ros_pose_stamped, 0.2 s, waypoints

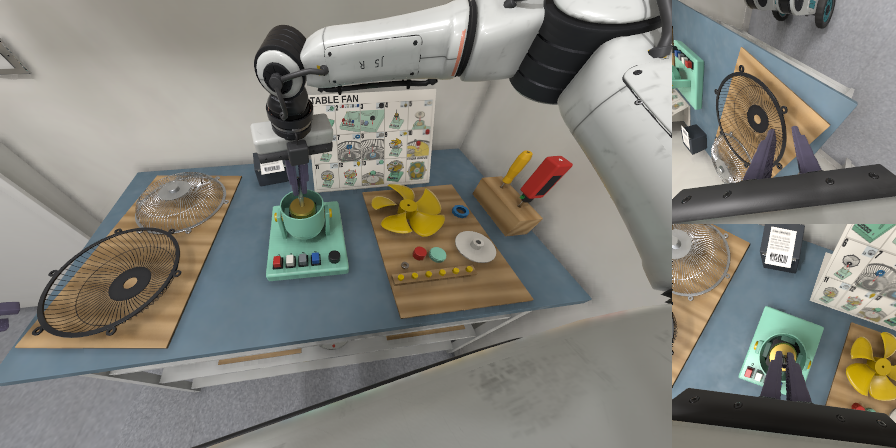R 545 -45 198, 23 1 -97, 5 -100 0, 8. L 446 549 98, 27 -47 -84, -41 73 -54, 29. Base. Head -15 50. Camera 145 -21 535, 62 -17 -76, -27 -96 0
right_pose: {position: {x: 0.5451, y: -0.0446, z: 0.1983}, orientation: {x: -0.993, y: -0.023, z: -0.117, w: 0.004}}
right_gripper: {position: 0.0077}
left_pose: {position: {x: 0.4463, y: 0.5489, z: 0.0984}, orientation: {x: -0.244, y: 0.927, z: -0.274, w: 0.073}}
left_gripper: {position: 0.0295}
base: {forward: 0.0000, left: 0.0000, turn_left: 0.000}
head: {pan: -0.270, tilt: 0.869}

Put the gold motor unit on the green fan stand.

right_pose: {position: {x: 0.5438, y: -0.0422, z: 0.1983}, orientation: {x: -0.994, y: -0.025, z: -0.110, w: 0.001}}
right_gripper: {position: 0.0003}
left_pose: {position: {x: 0.4465, y: 0.5491, z: 0.0986}, orientation: {x: -0.244, y: 0.927, z: -0.274, w: 0.074}}
base: {forward: 0.0002, left: 0.0000, turn_left: -0.001}
head: {pan: -0.268, tilt: 0.868}
